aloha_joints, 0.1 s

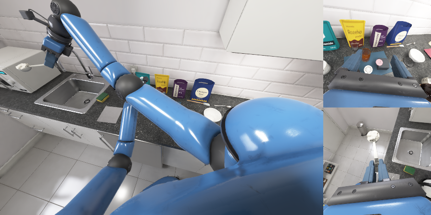R joints -21 85 46 35 -97 143, 711 166 495, 20 68 -70, 96 -28 0, 13. L joints -36 37 86 30 -68 155, 589 -277 233, 34 -81 -47, -91 -41 5, 83. Torso joints 712. Base. Head -29 50. Camera 99 -37 724, 56 -31 -77, -48 -88 0
[-0.623, 0.643, 1.504, 0.524, -1.192, 2.706, 0.88, -0.373, 1.484, 0.804, 0.604, -1.701, 2.499, 0.14, 0.712, 0.000, 0.000, 0.000, -0.500, 0.873]

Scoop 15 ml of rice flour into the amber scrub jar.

[-0.625, 0.642, 1.506, 0.522, -1.192, 2.707, 0.88, -0.373, 1.480, 0.814, 0.606, -1.706, 2.502, 0.00, 0.712, 0.011, 0.008, -0.013, -0.499, 0.872]
